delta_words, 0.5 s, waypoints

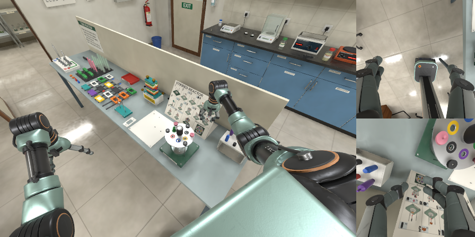R 178 654 590, -7 100 1, -96 -7 27, 29, tips 0 -23 145, 12 22 146, -12 23 146. L -457 586 292, 0 100 0, 87 0 49, 126, tips 0 75 145, 12 -74 147, -12 -74 147. Base. Head -29 47. Camera 908, 0 74 67, 100 0 0

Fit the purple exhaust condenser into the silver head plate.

R right 176 down 45 near 15 cw 21 tipright 1 open 1t500500500i500500500m500499500 L right 0 B500500500 E499500
